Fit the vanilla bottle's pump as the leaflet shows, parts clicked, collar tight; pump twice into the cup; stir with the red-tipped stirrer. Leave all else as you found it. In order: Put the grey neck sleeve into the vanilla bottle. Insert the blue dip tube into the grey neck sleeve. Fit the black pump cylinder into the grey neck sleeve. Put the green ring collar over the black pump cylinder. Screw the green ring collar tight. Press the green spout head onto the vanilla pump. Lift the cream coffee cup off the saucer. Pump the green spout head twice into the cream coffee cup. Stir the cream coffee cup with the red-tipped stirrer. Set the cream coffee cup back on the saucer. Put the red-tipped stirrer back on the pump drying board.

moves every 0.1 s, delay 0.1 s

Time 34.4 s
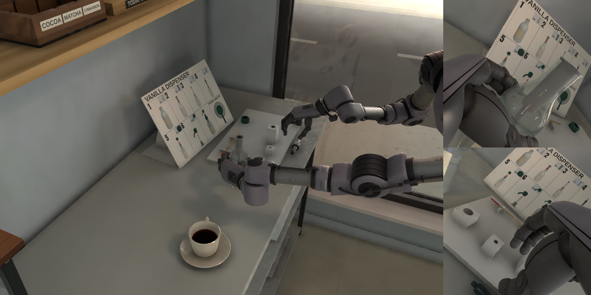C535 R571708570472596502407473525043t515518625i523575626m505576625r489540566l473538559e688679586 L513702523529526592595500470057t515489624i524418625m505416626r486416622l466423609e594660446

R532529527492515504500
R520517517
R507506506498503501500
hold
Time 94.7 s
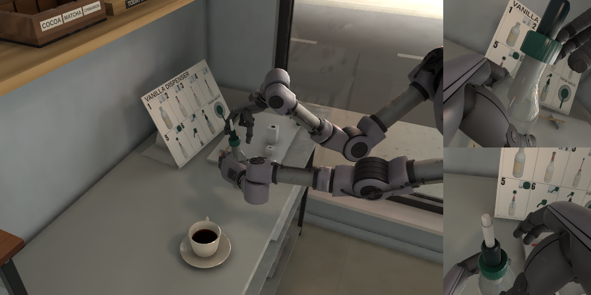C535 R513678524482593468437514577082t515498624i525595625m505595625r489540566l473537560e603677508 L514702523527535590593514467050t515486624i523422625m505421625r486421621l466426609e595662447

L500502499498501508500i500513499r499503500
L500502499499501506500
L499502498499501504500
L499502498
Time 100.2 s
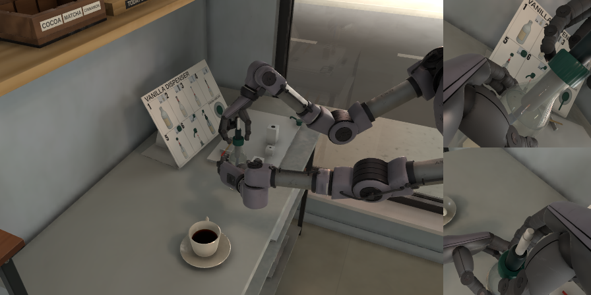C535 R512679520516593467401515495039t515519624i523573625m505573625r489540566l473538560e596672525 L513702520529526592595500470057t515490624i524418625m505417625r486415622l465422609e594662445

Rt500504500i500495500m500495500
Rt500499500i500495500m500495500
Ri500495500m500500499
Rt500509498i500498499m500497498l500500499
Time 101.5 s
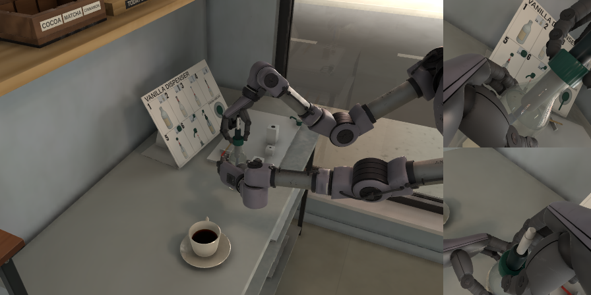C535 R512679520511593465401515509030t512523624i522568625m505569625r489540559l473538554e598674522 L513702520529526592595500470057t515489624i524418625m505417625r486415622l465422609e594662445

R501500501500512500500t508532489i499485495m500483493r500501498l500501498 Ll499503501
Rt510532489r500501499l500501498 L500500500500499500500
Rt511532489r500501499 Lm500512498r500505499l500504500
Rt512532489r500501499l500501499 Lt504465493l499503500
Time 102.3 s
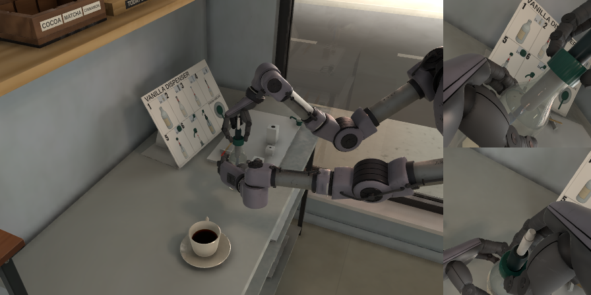C535 R512678520504593463406515529030t511523624i522567625m505569625r488542556l472540551e600676518 L513702520529526592595500470056t515488624i524418625m505417626r486415621l465421609e595663445

Ll499505501
Ll499505501
Rt513533488m500485494 Ll499505500
R500502500500503500500 Ll499503500
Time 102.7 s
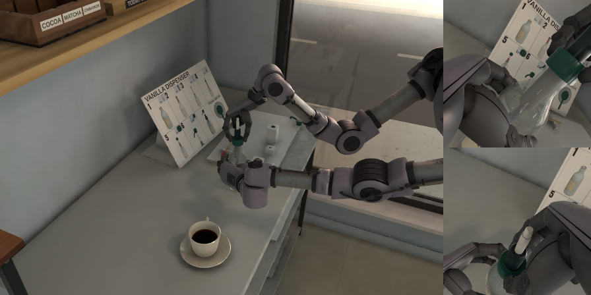C535 R512678520501593463408515536029t511523624i522567625m505568625r488543556l472540551e600676517 L513702520529526592595500469056t515488624i524418625m505416626r486415622l465421609e595662445

R500502500500510499500 Ll499503500
R501502501500516499500 Ll499505500
R501502500500514499500t513533488i498484495 Ll499505500
Ll499505501
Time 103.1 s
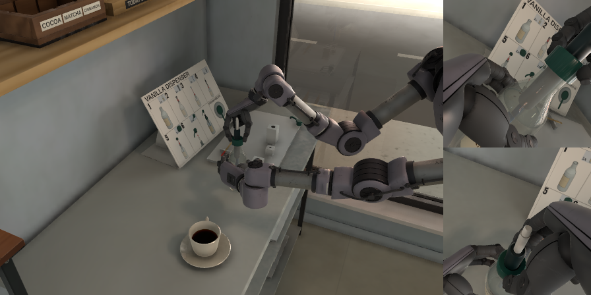C535 R512678520496593463414515548029t513524624i522568625m505566624r488543556l472540551e601676514 L513702520530526592595500469055t515487624i524418625m505417626r486415622l465421609e595662445

Ll499505501
Ll499505500
R500502499501500500500t508525493i499487497m500491497 Lt502467493l499503500
R500502500500497500500t503508498i499495499m500497499 Ll499503500
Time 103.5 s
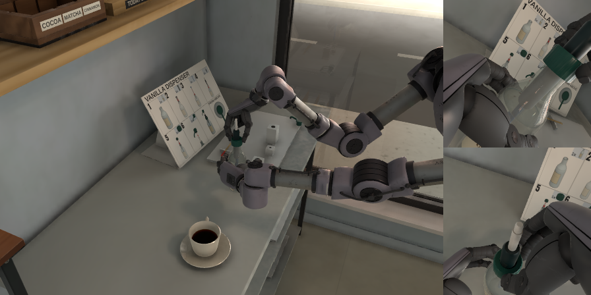C535 R512678521495593463415515551028t515524624i522568625m505565624r488543556l472540551e601676513 L513702520529526592595500470055t516487624i524418625m505417626r486415622l465421609e595663445

R499502500500493499500t500499500i500500499m500501500 Li499520497l499504500
R499501500500490499500i500501500 Ll499504500
R499501499500489500500t500501500m500502500 Ll499505500
R500500499500487500500t500501500i500501500m500502500 Li499519497l499504500
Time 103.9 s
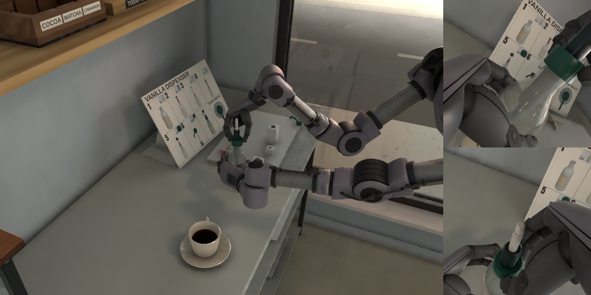C535 R512679521499593463410515541032t514521624i523570625m505566624r488543556l472540551e600676516 L513702520529526592595500470055t515488624i524419625m505417626r486415622l465422609e595663445

R500500499500486500500t500498500i500503500m500504500 Ll499504501
R499500499500485500500t501495500i501507500m500508501r500499503l500499502 Li499518497l499503501
R499500499500484500500t501493500i501509500m500510501r500499505l500499504 Li499518497l499504500
R499499500499483500500t500495500i500505500r500499505l500499504 Li499518497l499503500
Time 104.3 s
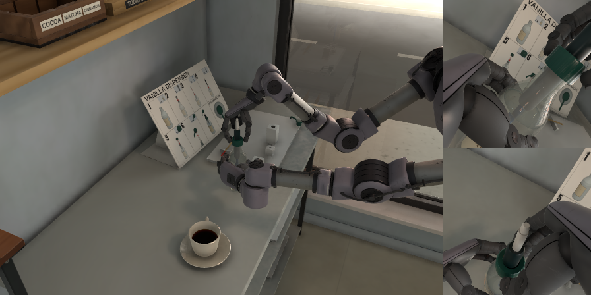C535 R512679520507593464404515522041t515518624i523575625m505572625r488542558l472539552e599674521 L513702520528526592596500471055t515488624i524419625m505417625r486416622l465422609e595663445

R500499500499483500500t500498500r500499505l500499505 Li499518497l499503500
R500499500500483500500r500499504l500499504 Li499518497l499504500
R499499499500484500500t500501500m500501500r500499504l500499504 Li499518497l499504500
R499500499500490500500r500499502 Li499518497l499504500
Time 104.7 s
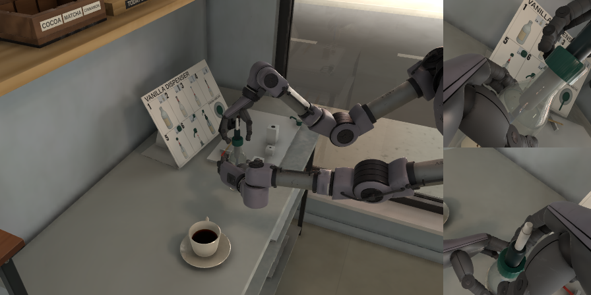C535 R512679520516593467401515497049t515515624i523579625m505578625r489541564l473538558e596672525 L513702520528526592596500471055t515488624i524419625m505418625r486416622l465422609e595663445

Li499518497l499503500
Li499518497l499503501
Li499518497l499503501
Rt500502500i500498500m500498500 Lt502462491i499520497m500512497r500506499l499504500
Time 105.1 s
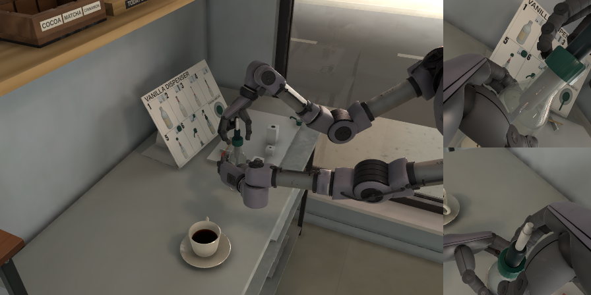C535 R512679520517593468402515491048t515515624i523579625m505578625r489540566l473538560e596671526 L513702520528526592596500471055t515489624i524419625m505418625r486416622l465422609e595663445

Rt500505500i500495500m500495500 Lt502460489i499521496l499503500
R499501500 L500500500t502459489i499521496r500506499l499503500
Rt500504500i500495500m500495500 Li499521496m500512497l499504500
Rt500503500i500495500m500495500 Li499521496l499504500
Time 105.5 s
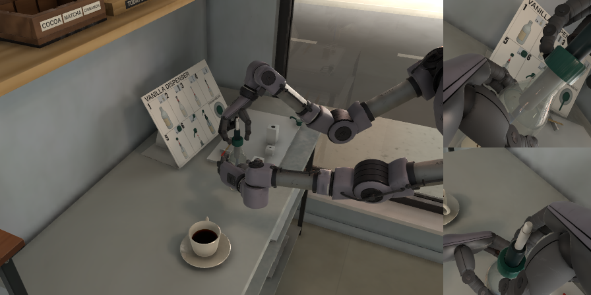C535 R512679520517593468402516492040t515520624i523574625m505574625r489540566l473538560e596671526 L513702520528526592596500471055t515489624i524419625m505418625r486416621l465422609e595663445

R500500499t500503500i500495500m500495500 Li499521496l499504500
Rt500503500i500500499m500495500 Li499521496l499503500
Rt500501500i500501500m500499500 Lr500506500l499503501
Rt501514497i499492498m500494497r500500499l500500499 Li499520497l499503501
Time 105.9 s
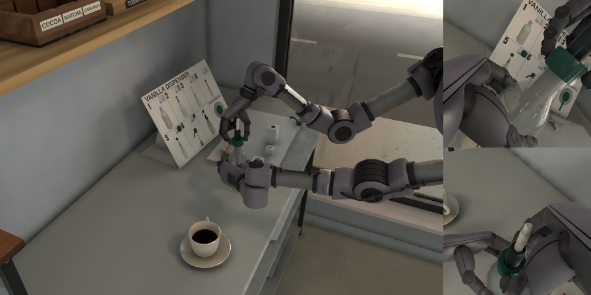C535 R512679520517593468402515492034t515522624i523572625m505569626r489540566l473538560e596671526 L513702520528526592596500471055t515489624i524420625m505418625r486416621l465422609e595663445

Rt502523494i499487498m500489496r500500497l500500497 Ll499504500
Rt502519495i499489498m500490497 Ll498503500
Rt503522494i499487497m500489496r500500497l500500498 Li499521496l498503500
Rt503526492i499485496m500487495r500500497l500500498 Li499520496l499504500
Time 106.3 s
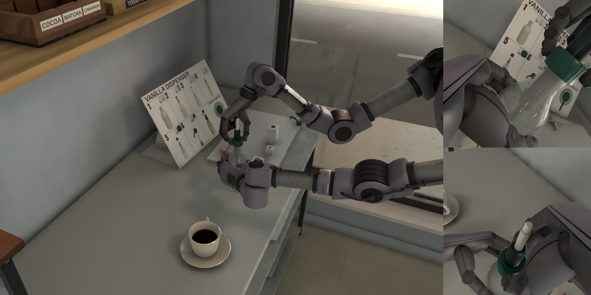C535 R512679520517593468402515492030t515524624i523570625m505568625r489540563l473538557e596671526 L513702520528526592596500471055t515489624i524420625m505418625r486416622l465422609e595663445

Rl500500498 Li499520496l499504500
Rr500500497l500500498 Ll499504500
Rl500501498 Ll498503500
R500500500500502500500r500501497l500501498 Li499520497l498503500
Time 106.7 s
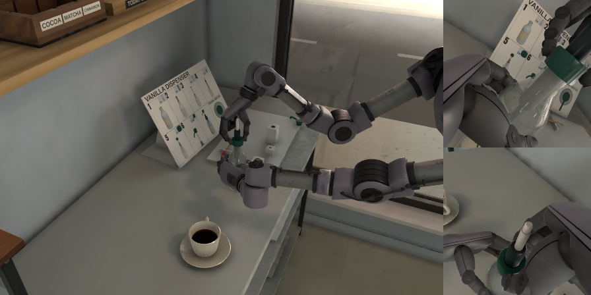C535 R512679520517593468402515492029t514525624i523570625m505568625r489540559l473538554e596671526 L513702520528526592596500471055t515489624i524420625m505418625r486416622l465422609e595663445

R501500501500512500500 Li499520497l498503501
R502500501500522500500t504525492l500501498 Li499520497l498503501
R502500500500527500500t506527491i499485496m500486495r500501499 Li499521496l498504500
R501500500500527500500t509531488i499483495m500484493 Li499521496l498504500
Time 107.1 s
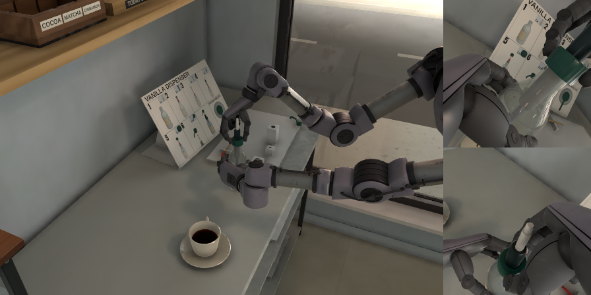C535 R512679520510593465402515512029t510525624i522569625m505569625r488541557l472539552e599675521 L513702520529526592596500470055t515488624i524419626m505418625r486416622l465421609e595663445

R501500501500518500500t511535486i498482494m500481492r500501499l500501499 Li499521496l498504500
R500500501t513537485i498481494r500501499 Li499521496m500513497l499505500
R500500501501502499500m500481492 Li499521496l498505500
Rt514536485 Li499521496l498505500
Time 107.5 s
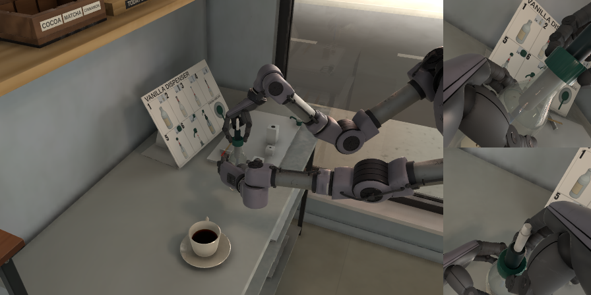C535 R512679520502593463406515531028t509525623i522569625m505568625r488543556l472540551e600676518 L513702520529526592595500470055t514488624i524419626m505418625r486416622l465421609e595663445

Li499521496l498505501
R500500500500503500500 Li499521496l498504501
R500500500500510500500 Li499521496l498505501
R500501500500516499500 Lt504459489i499521496l498504500
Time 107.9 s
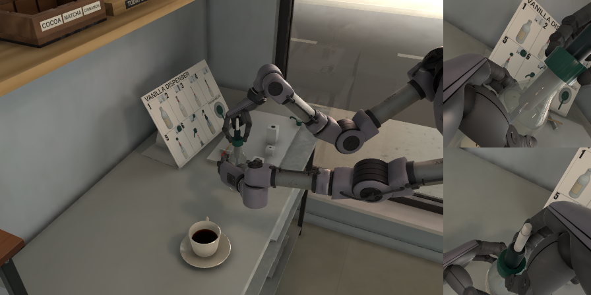C535 R512679520502593463407515533028t510526623i522569625m505568625r488543555l472540551e600676516 L513702520529526592595500470055t514488624i524419626m505417625r486416622l465421609e595662445

R500501499500514499500t515536485 Li499521496l498504500
Li499521496l498504500
Ri498480493m500487494 Lt503460489i499522496l498504500
Li499522496l498504500
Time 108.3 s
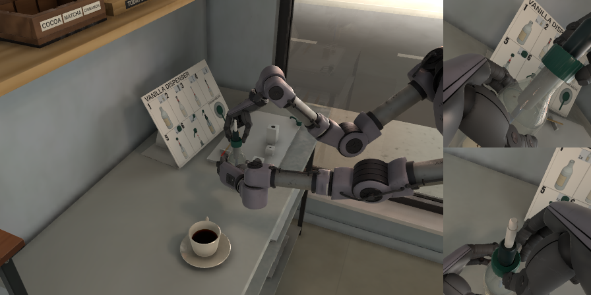C535 R512679520497593464413515546025t515526623i522569625m505563623r488543555l472540551e601676514 L512701519529526592595500470055t515488624i524419625m505417625r486416622l465422609e595663445

Rt508527490i499484495m500492497 Lt502469494i499517498m500510498r500505499l498503500
R500501498500497499500t503510498i499495499m500497499 Lt500489499i500506499m500503499r500502500l499501500
R500500499500492500500t500499500i500501500m500501500 Lt500501500i500499500m500499500r500499500l500499500
R500500499499488500500
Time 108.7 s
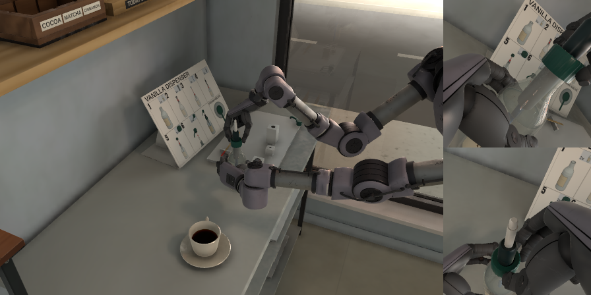C535 R512679520498593464410515542027t514525624i523570625m505563623r488543555l472540551e601676515 L512701519529526592596500470057t515489624i524418625m505416625r486415622l465421609e595663445

R500499500499487499500m500502500 Li500499500m500499500r500499500l500499500
R500497501500485499500t500500499i500501500 Lt500499500i500499500m500499500r500499500l500499500
R500494500500484500500t500498500i500503500m500503500 Lt500502500i500497500m500497500r500497500l499497500
R500493501499484501500t501493500i501507500m500508501r500499503l500499502 Lt500507500i501494500m500494500r499494500l498492500
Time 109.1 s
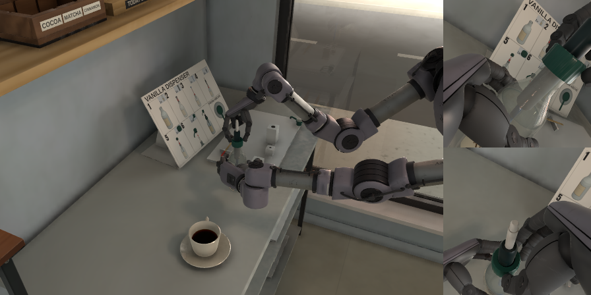C535 R512678520507593464404515522031t514523623i523573625m505565623r488543555l472540551e599674520 L513702520528526592596500471061t515491624i524416625m505415625r486413622l465419609e595663445

R500493501499485502500t501489501i501510500m500512502r500499505l500499504 Lt500508500i501493500m500493500r499493500
R499494501499485503500t501490501i501510500m500514502r500499505l500499504 Li500496500m500496500r500496500l499497501
R500494501499484503500t500492501i501508500m500512501r500499506l500499505 Lt500501500i500499500m500499500r500499500
R500495501498484503500i500504500m500507500r500499505l500499504 Lt500498500i500501500m500502500r500502500
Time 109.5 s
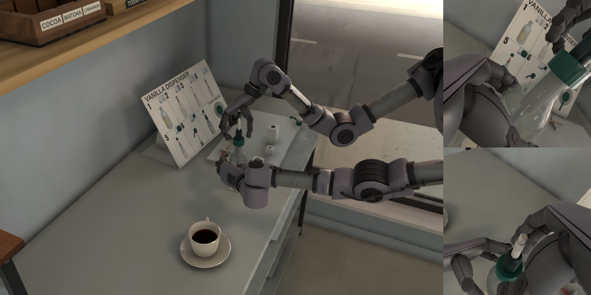C535 R512675520511593465401512500057t515512625i524584625m505581625r489541562l473539556e597673525 L513702520528526592596500471074t515499624i524410625m505409625r485407622l463412609e595663445

R500495501498484503500i500501500r500499504l500499504 Lt500497500l500499500
R499495501498485503500i500499500 Lr500503500
R500495501499486503500
R500497501499491502500i500499500
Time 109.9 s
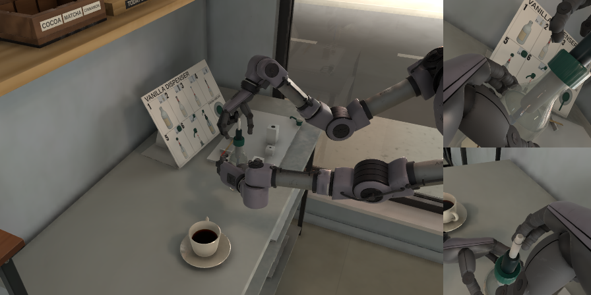C535 R512673521515593467403508478061t515509625i524585625m505584625r489540566l473538560e595670531 L512702520528526592596500471070t515496624i524411625m505410625r485410622l463411609e595663445

R500499500
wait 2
Rt500499500i500501500
Rt500495500i501506501m500504500r500499505l500499501
Rt500487500i501514501m500511501r500502527l501497514
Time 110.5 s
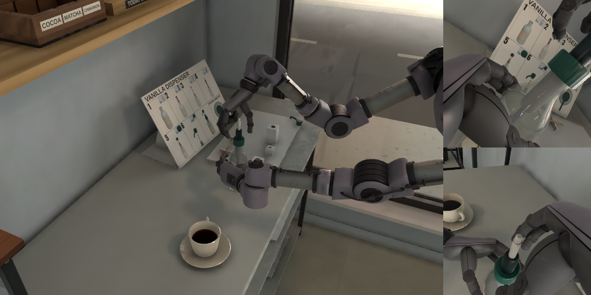C535 R512673521515593466404507475061t515509625i524585626m505584625r489540566l473538560e595670531 L513702520528526592596500471070t515496624i524411625m505411625r485410622l463411609e595663445

Rt500482499i501514500m500517501r498529551l499510538
Rt500485498i501512498m500517500r496557547l492543545
Ri501507498r495556524l487563526
Rr497531505
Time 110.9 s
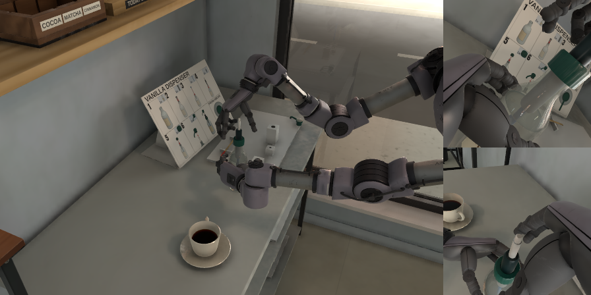C535 R512673521515593466404507475096t515490624i526603625m505604626r486581623l468564608e595670531 L513702520528526592596500471070t515496624i524411625m505411625r485410622l463411609e595663445

Rm500501499r499514498l495522494
Rr499509498l498508496
R500502498t500507501i500497501m500497500r500499499l501496502 L500500499t500496500i500504500m500503500r500503500l501503500
R501506494t500511501i499493501m500493500r501492500l501493503 L501500497t500495500i500505500m500505500r500505500l501505500
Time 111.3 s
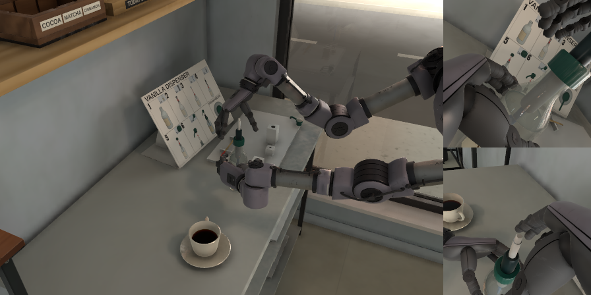C535 R512673521515593466404507475096t515489623i526606624m505606625r484605622l461599605e595670531 L513702520528526592596500471070t515496624i524411625m505411625r485411622l463411609e595663445

R502509491t500513501i499490501m500491500r501489500l502490504 Lt500495500i500505500m500505500r500505500l501505500
R503510492t500511500i499490500m500490500r501490500l502491502 Lt500501500i500505500m500505500r500505500l501505500
R501510495t500511500i499491500m500490500r501490500l502491501 L500500499t500502500i500505500m500501500r500501500l501505500
R500509498t500511500i499491500m500489500r501490500 Lt500492500i500503500m500501500l501503500
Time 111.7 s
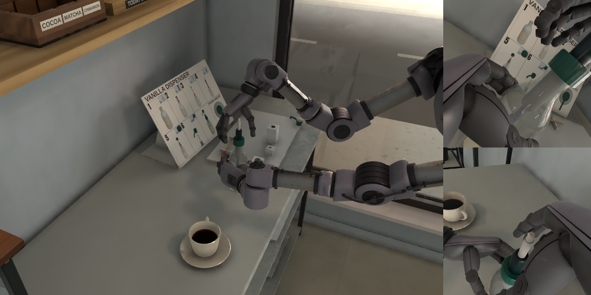C535 R513676518515593466404507475074t515504624i525593626m505594625r485591622l464586609e597672529 L513702519528526592596500471062t515493624i524417625m505416625r486416622l465419609e596665445

R500507500t500507500i499490500m500489500r501489500l501495500 Lt501475497i499510499m500505499r500503500
R500504500t500504500i499490500m500489500r500495500l501495500 Lt502461492i499518497m500510498r500505500
Rt500503500i500496500m500495500r500495500 L500500500t503459490i498523496m500513497r500507499
Rt500503500i500496500m500496500 Lt503458489i498525495m500515497l500501500
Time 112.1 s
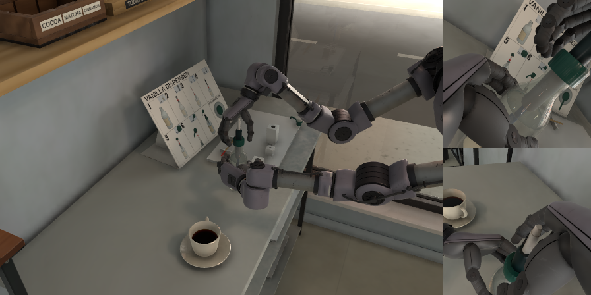C535 R513679518515593466403507475052t515513624i524580626m505580625r486580622l465579609e597673529 L513702519528526592596500471057t515489624i524418625m505416625r486415622l465421609e597665445

Rt500504500m500499500 Ll501503500
Rt501517497i499490498m500495499 Lr501507500
Rt500501500i500498500m500499500
Ri500502500
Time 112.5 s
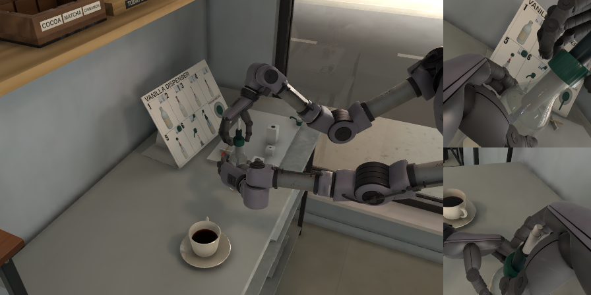C535 R513679517515593466404507475037t515523623i523573625m505576625r486578622l465578609e597673529 L513702519528526592596500471056t515489624i524418625m505417625r486416622l465422609e597665445

R500500500t500492501
Rt500497500
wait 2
Rt500502500i500498500m500498500r500498500l500498500
Rt500505500i500495500m500495500r500495500l501495500
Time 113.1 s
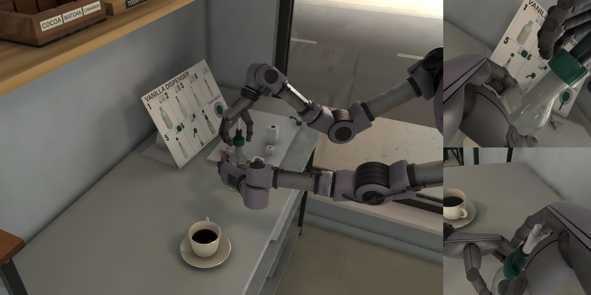C535 R513679518515593466404507475046t515517624i523577625m505577625r487577622l466577609e597673529 L513702519528526592596500471056t515489624i524418625m505417625r486416622l465422609e597665445

Rm500495500r500495500l501495500
Rt500504500i500495500m500495500r500495500l501495500
Rt500504500i500496500m500495500r500495500l501495500
Ri500495500m500495500r500495500l501495500
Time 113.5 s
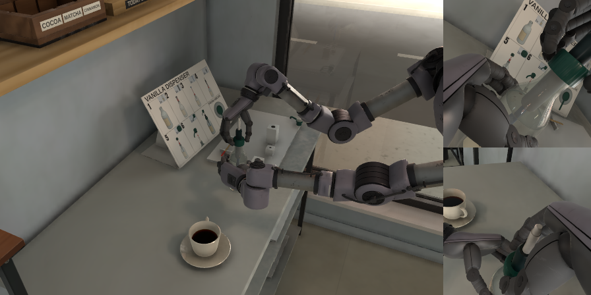C535 R513679518515593466403507475034t515522624i523571625m505571626r487570622l467570609e597673529 L513702519528526592596500471056t515489624i524418625m505417625r486416622l465422609e597665445

Rt500504500i500496500m500501500r500495500l501495500
Rt500499500i500496500m500501499r500495500l501495500
Ri500495500r500494500l501495500
Rr500494500l501495500
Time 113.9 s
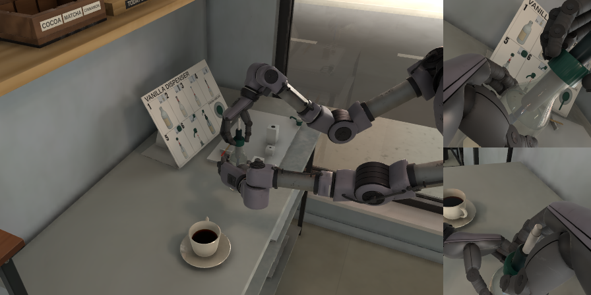C535 R513679518515593466403507475033t515522624i522566626m505572625r488564622l468564609e597673529 L513702519528526592596500471056t515489624i524418625m505417625r486416622l465422609e597665445

Rt500509499i500497499m500498500r500500499l500501500
Rt501520495i499492497m500495499r500501500
Rt502527492i499488496m500493498
Rt503527491i499486495m500492498r500496499
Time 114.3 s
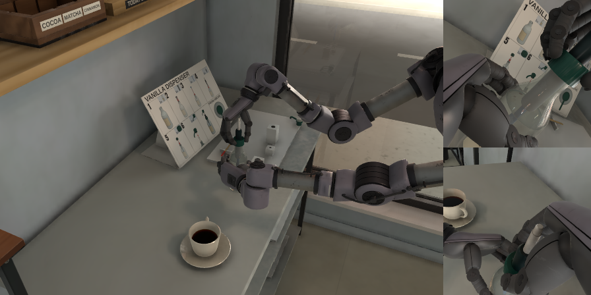C535 R513679517515593466404507475028t515526624i522565625m505571625r488564622l468565609e597673529 L513702519528526592596500471056t515489624i524418625m505417625r486416622l465422609e597665445

Rt503528491i499485495
Rt503531488i499483494m500490497
Rt503535486i499482493m500489496
Rt504536485i498481493r500495498
Ll499502500
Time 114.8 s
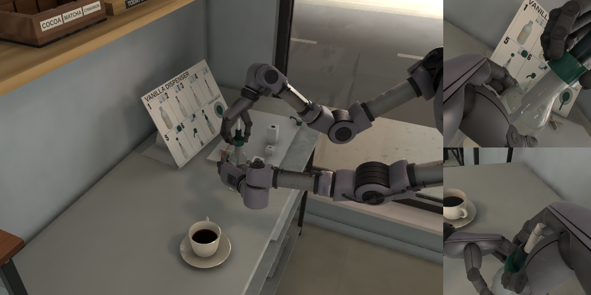C535 R513679517515593466404507475026t515526624i522564625m505571625r488563622l468565609e597673528 L513702519528526592596500471056t515489624i524418625m505416625r486416622l465422609e597665445

R500500500500502499500 Ll499502500
R500500500500508500500 Ll499503500
R500500500500515500500r501493498 Ll499503500
R500500500500519500500 Ll499503500
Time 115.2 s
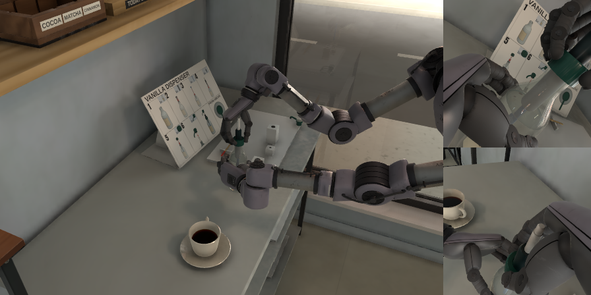C535 R513679517513593465402507481026t514526624i522563625m505571625r488564622l468565609e599675527 L513702519529526592596500470056t515489624i524418625m505416625r486416622l465422609e596665445

R499500500500519500500 Ll499503500
R499500500500512500500 Ll499503500
Rt510537485i499484494m500488496r501491497 Lm500515497l499503500
Lt504459489l499503500
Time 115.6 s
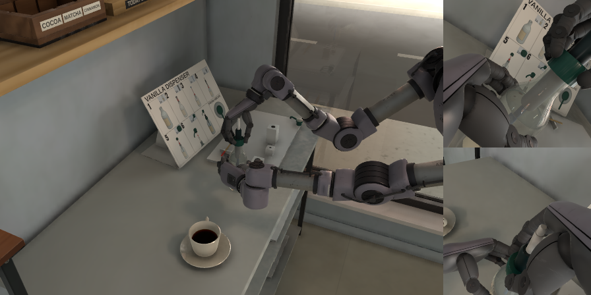C535 R513679517506593463400507501026t510526624i522562625m505571625r488565622l468565609e600677523 L513702519529526592595500470056t515488624i524418625m505416625r486415622l465422609e596664445

Ll499504500
R500500501500503500500t511537485 Ll499504500
R499500501500510500500 Ll499503500
R499500501500515500500 Ll499503500
